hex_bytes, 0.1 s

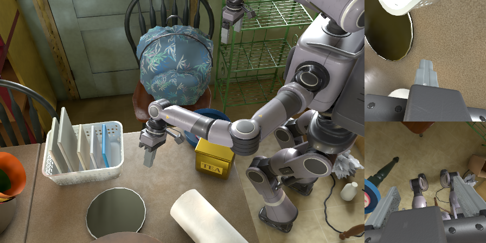R 203 831 1217, 0 100 0, 60 0 80, 94. L -125 971 657, -23 90 -38, 47 45 76, 0. Camera 1823, 0 75 66, 100 1 0

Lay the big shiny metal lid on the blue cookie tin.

80080080080080080000083071E8A286F84C87DFF5
